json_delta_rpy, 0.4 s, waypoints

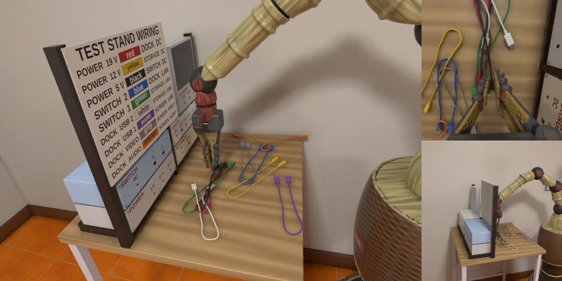R 637 -176 56, 0 1 -100, 99 -16 0, 11. Base. Camera 515 573 549, 14 -87 -48, -99 -10 -10

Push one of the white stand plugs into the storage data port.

{"arm": {"position": {"x": 1.8, "y": 13.2, "z": -25.1}, "rotation": {"roll": 0.0, "pitch": 0.1, "yaw": 0.6}}, "base": {"forward": 0.3, "left": 0.0, "turn_left": 0.0}}
